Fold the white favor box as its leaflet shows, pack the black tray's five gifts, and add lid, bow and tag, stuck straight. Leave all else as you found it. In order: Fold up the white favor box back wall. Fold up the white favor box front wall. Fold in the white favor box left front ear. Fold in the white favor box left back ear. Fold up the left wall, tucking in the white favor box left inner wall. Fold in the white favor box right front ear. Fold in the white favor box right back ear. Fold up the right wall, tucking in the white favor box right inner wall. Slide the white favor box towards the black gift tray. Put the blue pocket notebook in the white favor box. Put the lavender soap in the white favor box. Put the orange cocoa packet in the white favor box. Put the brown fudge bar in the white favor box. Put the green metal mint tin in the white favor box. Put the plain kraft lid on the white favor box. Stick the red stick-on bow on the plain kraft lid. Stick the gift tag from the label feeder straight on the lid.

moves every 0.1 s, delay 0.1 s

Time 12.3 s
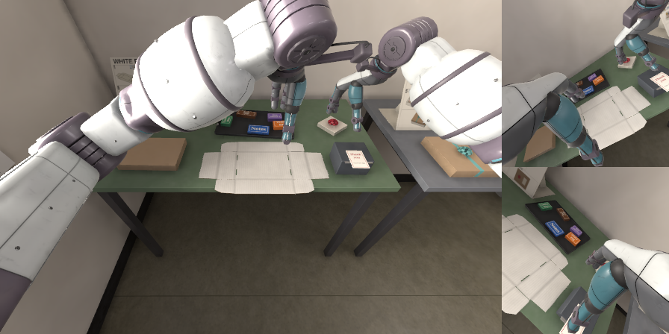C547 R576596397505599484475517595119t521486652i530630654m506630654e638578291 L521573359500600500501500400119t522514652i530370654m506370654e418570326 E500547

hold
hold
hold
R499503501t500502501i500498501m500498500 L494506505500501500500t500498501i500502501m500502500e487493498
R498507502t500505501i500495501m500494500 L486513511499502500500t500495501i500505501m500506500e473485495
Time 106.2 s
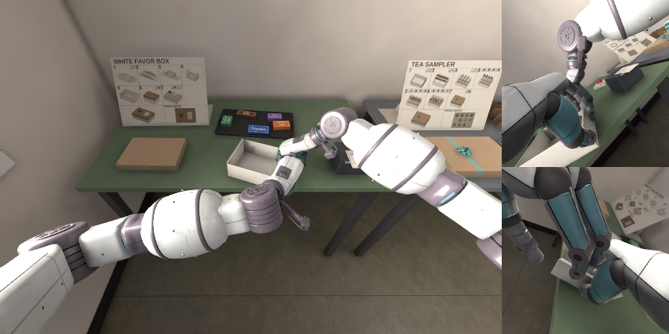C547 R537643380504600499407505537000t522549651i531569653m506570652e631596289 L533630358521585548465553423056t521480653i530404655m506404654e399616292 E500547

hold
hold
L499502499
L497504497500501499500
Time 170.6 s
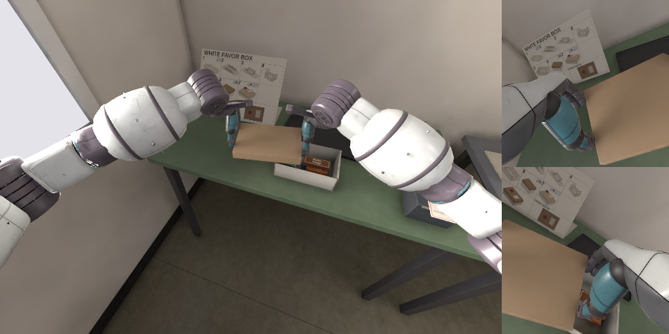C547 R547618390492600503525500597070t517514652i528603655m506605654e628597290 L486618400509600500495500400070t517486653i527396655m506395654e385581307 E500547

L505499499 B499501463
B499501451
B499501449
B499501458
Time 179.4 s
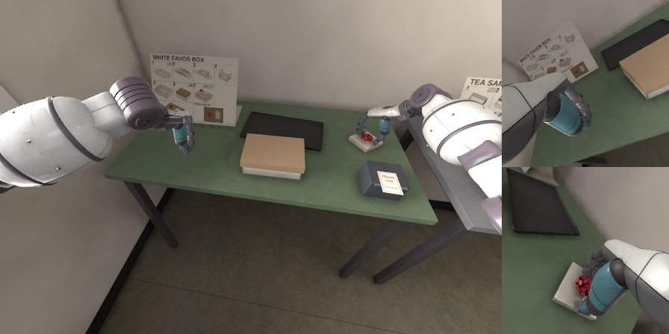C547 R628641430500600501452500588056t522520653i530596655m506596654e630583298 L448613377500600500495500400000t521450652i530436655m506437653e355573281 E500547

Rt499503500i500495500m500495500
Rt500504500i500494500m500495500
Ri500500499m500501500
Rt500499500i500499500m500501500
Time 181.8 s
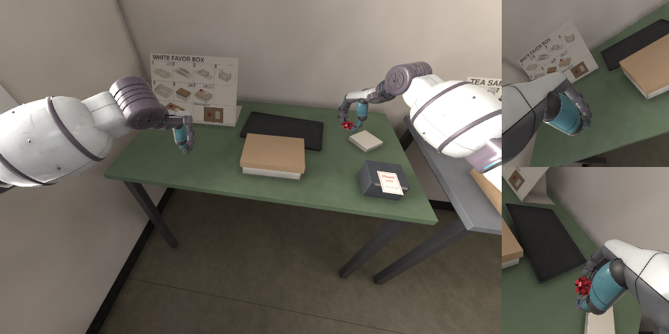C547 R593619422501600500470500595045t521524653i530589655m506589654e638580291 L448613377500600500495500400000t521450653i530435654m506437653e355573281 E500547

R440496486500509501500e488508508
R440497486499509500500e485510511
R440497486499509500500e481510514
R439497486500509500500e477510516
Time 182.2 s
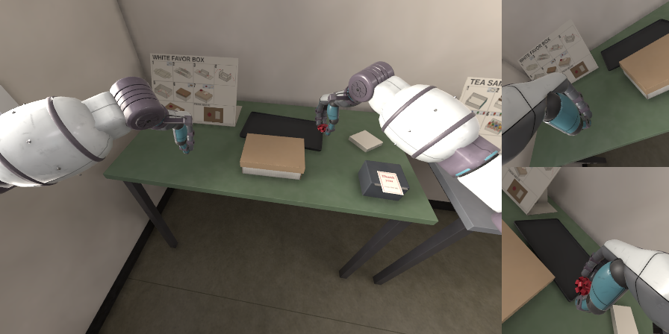C547 R567618415501600500484500599045t521524653i530589655m506589654e633585293 L448613377500600500495500400000t521450653i530435654m506437653e355573281 E500547

R440496486500509500500e474509518
R440498486499509500500e470510520
R440497487499509500500e465510522
R440497486500509500500e463509522
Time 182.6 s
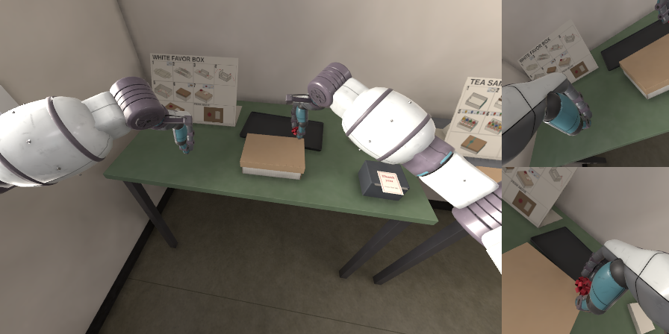C547 R541617409500600500498500600045t521524653i530589655m506589654e622589301 L448613377500600500495500400000t521450653i530435654m506437653e355573281 E500547

R441497486500509499500e461507521
R444497486500508499500e459506521
R455497490500506500500e465504517
R470499493499504500500
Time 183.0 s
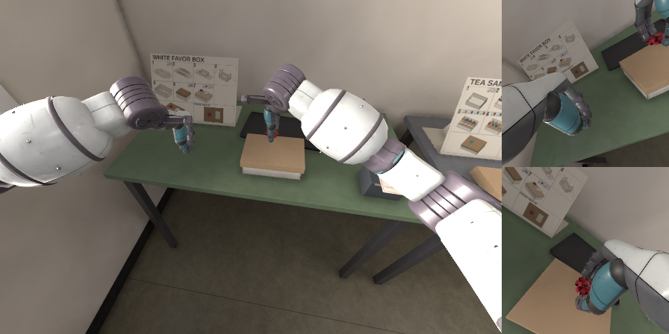C547 R517615402500600501511499599045t521524653i530589655m506589654e606593310 L449613377500600500495500400000t521450653i530435654m506437653e355573281 E500547

R484499496
R494500498500501499500
R500500500
hold
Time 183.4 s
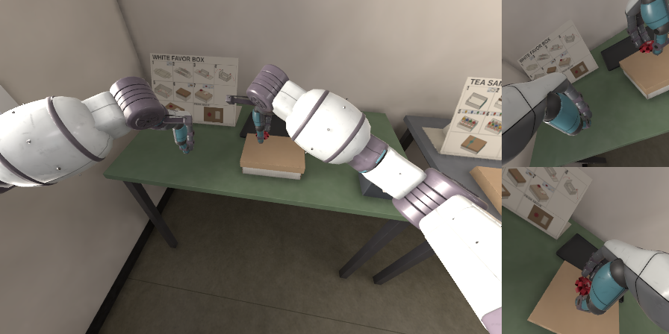C547 R510615401501600500515500599045t521524653i530589655m506589654e598594313 L448613377500600500495500400000t521450653i530435654m506437653e355573281 E500547

hold
R499503500
R499507500
R497515499
R496523499
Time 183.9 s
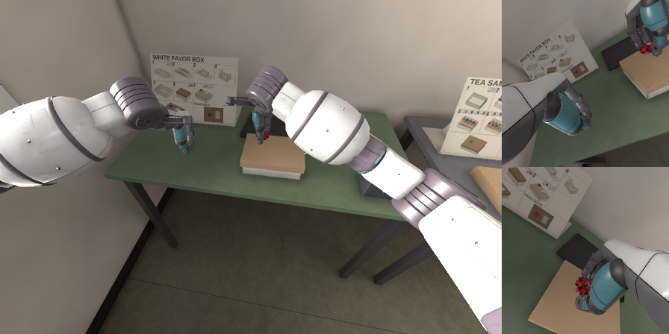C547 R510617401501600500514500599045t521524653i530589655m506589654e598594312 L448613377500600500495500400000t521450653i530435654m506437653e355573281 E500547

R496526499
R497522499i499494499
R499514499t501504500i500497500m500499500e502504497
R500508499t500499500i501500500m500501500
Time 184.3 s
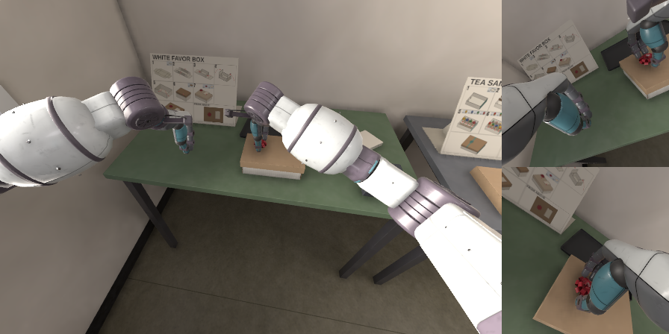C547 R509626401501600500514500599045t521524653i530589655m506589654e597599310 L448613377500600500495500400000t521450653i530435654m506437653e355573281 E500547

Ri500501500
R500501500m500501500
Rt500499500i500501500m500501500
Ri500502500m500502500
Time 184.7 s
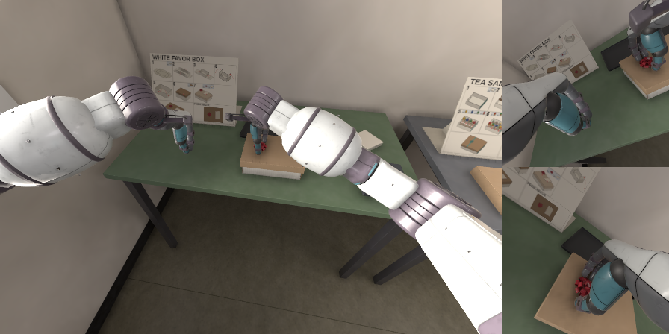C547 R509628400501600500514500599048t521522653i530590655m506590654e597599310 L448613377500600500495500400000t521450653i530435654m506437653e355573281 E500547

Rt500495500i500507500m500506500
Ri500509500m500506500
Rt500497500i500508500
Rt501500500i500505499m500502500
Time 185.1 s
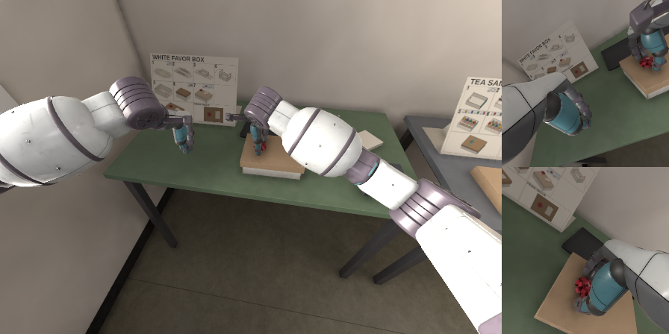C547 R509628400501600500514500599057t521518653i530596655m505595654e598599310 L448613377500600500495500400000t521450653i530435654m506437653e355573281 E500547

R500497500t500501500
R500493500i500499500
R499486499i500498501
R499480497i500497501
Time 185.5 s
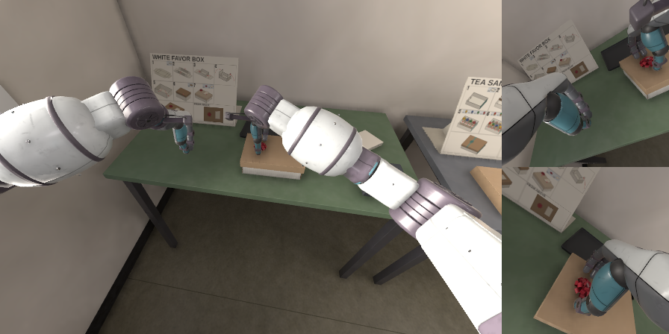C547 R509627400501600500514500599060t521518653i530600654m505597654e597599310 L448613377500600500495500400000t521450653i530435654m506437653e355573281 E500547

R498481490i500498500
R497487480
R497496477e506501496
R497503482
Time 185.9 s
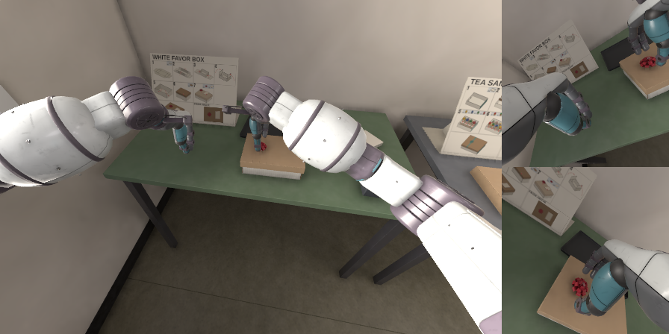C547 R508620396501600501514499599058t521519653i530597655m505597654e598598310 L448613377500600500495500400000t521450653i530435654m506437653e355573281 E500547

R498508489
R499512495
R500511499
R500509500
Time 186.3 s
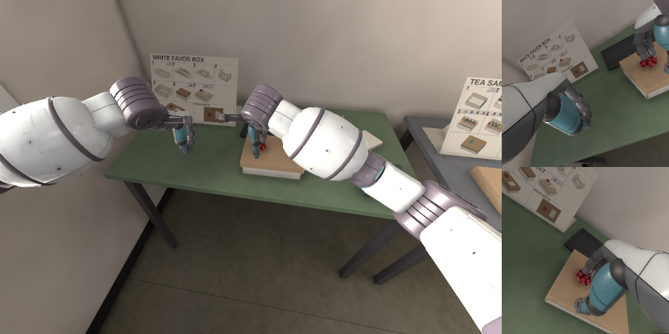C547 R507622390501600501514499599058t521519653i530597654m505597654e600599309 L448613377500600500495500400000t521450653i530435654m506437653e355573281 E500547

hold
R501509500
Rm501501501
hold
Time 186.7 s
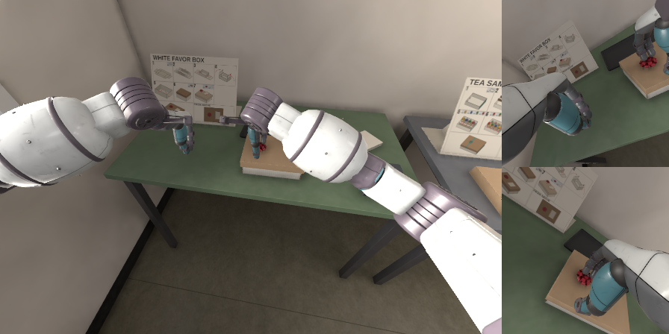C547 R507623391501600503514497599058t521519653i530597654m506597654e600600309 L448613377500600500495500400000t521450653i530435654m506437653e355573281 E500547

Ri500501501
R500506500
R500501500m500502502
R500492501
R500481501m500501501
R500476500m500499499e499488508
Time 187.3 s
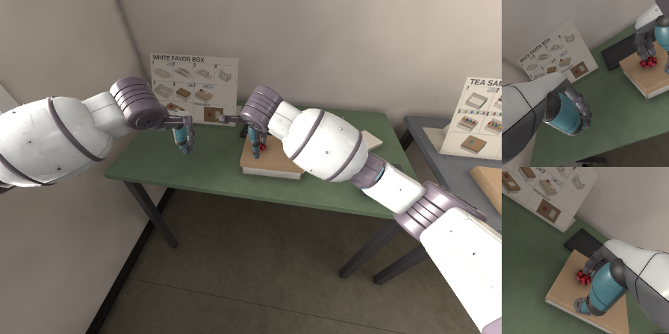C547 R507621390501600501514499599059t521519653i530598655m506599656e600599309 L448613377500600500495500400000t521450653i530435654m506437653e355573281 E500547

R500482499e500490506
R500490500e500494503
hold
hold
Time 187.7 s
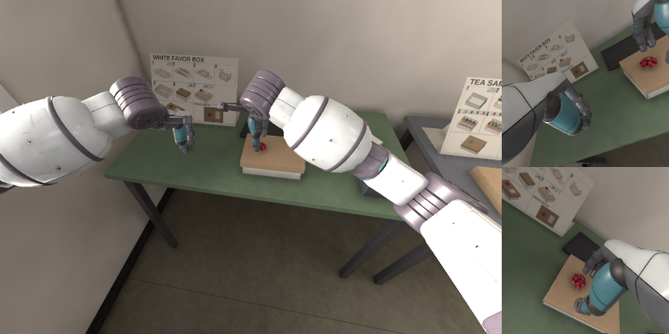C547 R507614390501600501514499599059t521519653i530598655m506597655e599596311 L448613377500600500495500400000t521450653i530435654m506437653e355573281 E500547

hold
hold
Rt500499500i499502500m500498499
Rt500491501i498510501m500484492
Rt500480501i495518501m501465472
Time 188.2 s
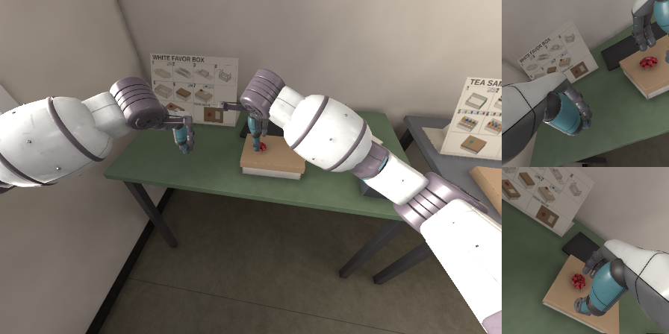C547 R507614390501600500514500599059t521519653i530598655m506597654e599596311 L448613377500600500495500400000t521450653i530435654m506437653e355573281 E500547

Rt500473499i493525498m502462451
Rt500477497m502476455
Ri497512497m501492474
Rm501497490
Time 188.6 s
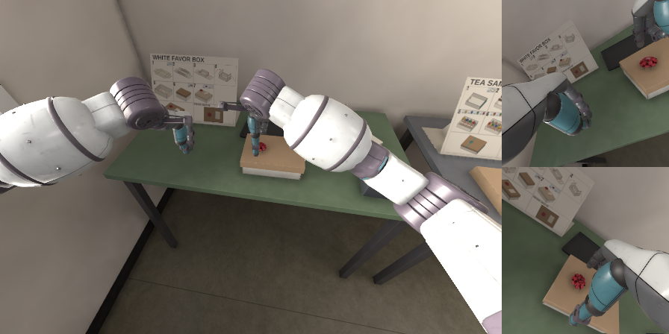C547 R507614390501600500514500599077t521492653i523624654m508555606e599596311 L448613377500600500495500400000t521450653i530435654m506437653e355573281 E500547

Rm500500494
Rm500501495
hold
hold
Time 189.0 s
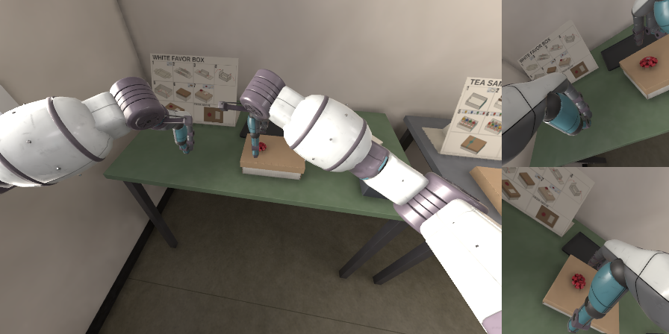C547 R507614390501600500514500599085t521486651i522629653m508554594e599596311 L448613377500600500495500400000t521450653i530435654m506437653e355573281 E500547

Re495509498
Re487521493
Re481528490
Re478529489
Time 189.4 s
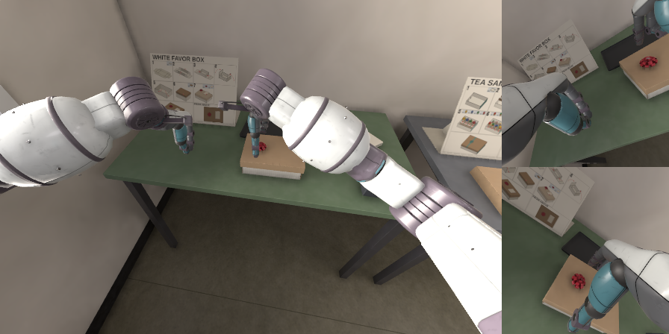C547 R507613390501600500514500599085t521486651i522629653m508555593e597600310 L448613377500600500495500400000t521450653i530435654m506437653e355573281 E500547

R499501500500500500500e476529489
Re474528489
R500501499e474525489
Re482516492
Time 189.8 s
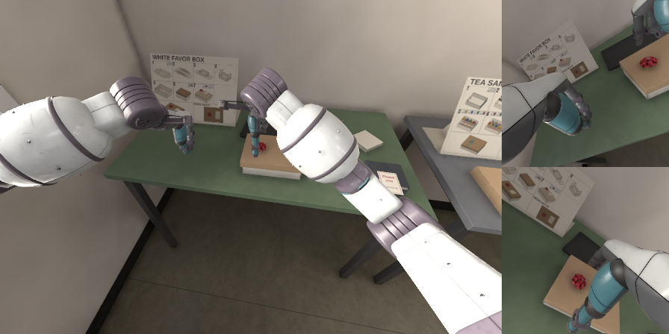C547 R507613390500600500514500599085t521486651i522629653m508555593e586612305 L448613377500600500495500400000t521450653i530435654m506437653e355573281 E500547

hold
hold
hold
hold
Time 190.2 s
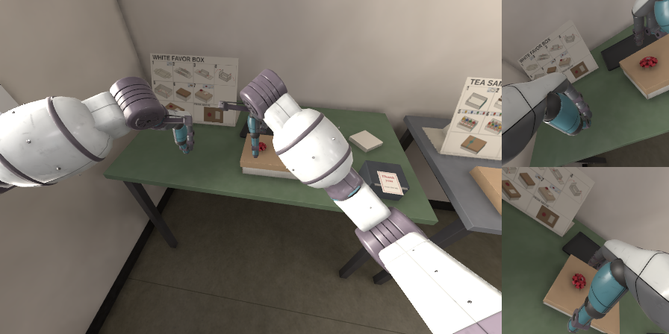C547 R507613390500600500514500599085t521486651i522629653m508555593e582616303 L448613377500600500495500400000t521450653i530435654m506437653e355573281 E500547

hold
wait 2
R508499496502500500500t500510502i499497501
R518497490504500499500t500514502i499494502
R533494480508501498500t500515501i499491501
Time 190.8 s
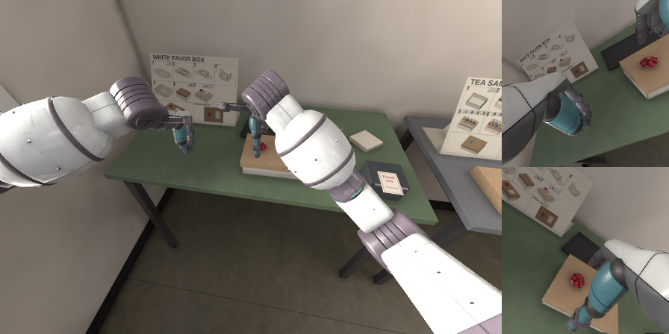C547 R509613389501600502514498599079t521491652i521628653m508555593e584617302 L449613377500600500495500400000t521450653i530435654m506437653e355573281 E500547

R545491472511501498500t500513500i500490501
R553490468513501498500t500511500i500490500
R556489466514501498500t500511500i500490500e561503455
R556490465514500497500t500511500i500490500e564498450
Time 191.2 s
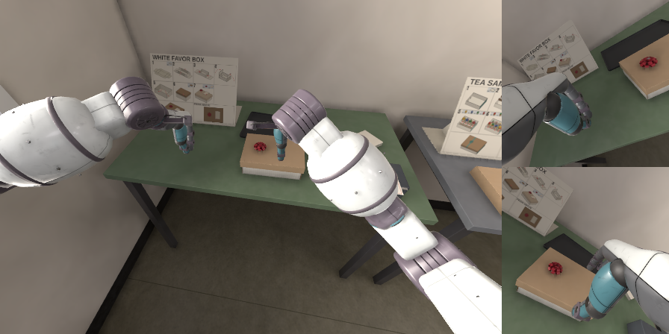C547 R529609378503598520516480597056t521508653i521614655m508555593e602621289 L448613377500600500495500400000t521450653i530435654m506437653e355573281 E500547

R556491466513500497500t500511500i500490500e563494445
R557492466513501497500t500510500i500490500e562489438
R557494467514501497500t500509500i500489500e561482432
R550498470513501498500t500508500i500489500e554478432
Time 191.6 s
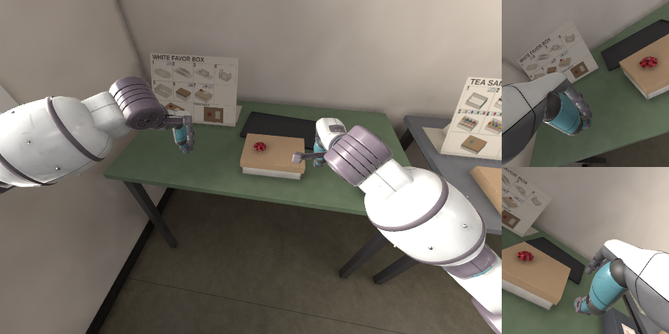C547 R554604364507591540515459590036t521522653i521601655m508555593e630618265 L448613377500600500495500400000t521450653i530435654m506437653e355573281 E500547

R543503474511501498500t500508500i501489500e546475436
R539505477511501498500t500508500i501489500e540470439
R536508478510501498500t500502500i501494500e540459445
R534510479510501498500t501502500i501494500e541442456
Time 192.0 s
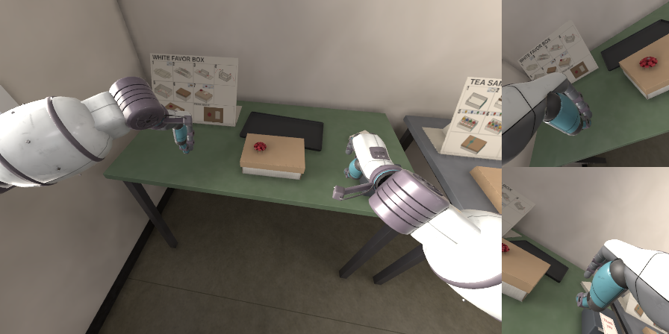C547 R572605353510583556514444581019t521531653i522587655m508554593e651607237 L448613377500600500495500400000t521450653i530435654m506437653e355573281 E500547

R534511480510501498500t501503499i501494499m500500499e539428468
R534513480510501498500t500499500i500499500m500500499e534421478
R533516480510501497500t499500500i500499500m500499500e526422490
R533517480510501497500t500508498i501491498m500500498e519429497
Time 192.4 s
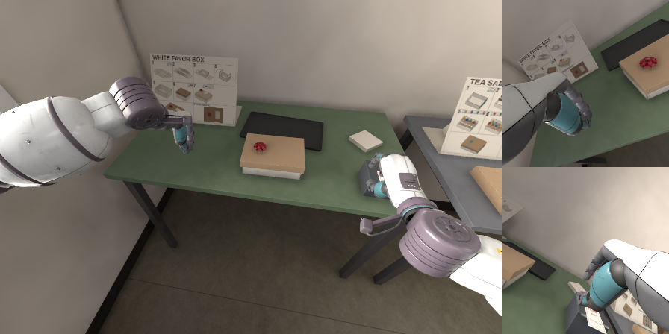C547 R587609345513573568513431571016t522532653i523583655m508554592e668577222 L448613377500600500495500400000t521450653i530435654m506437653e355573281 E500547

R538519478511501498500t500501500i499500500m500500501
R544522475512501498500
R538519477511501498500i499505501
R526514484508501498500
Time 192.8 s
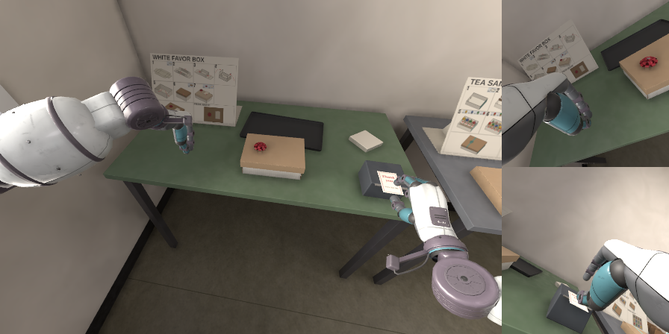C547 R604617335514560579511420558014t521534653i523582655m508554593e674549222 L448613377500600500495500400000t521450653i530435654m506437653e355573281 E500547

R514508493
R506503498501502499500
hold
hold
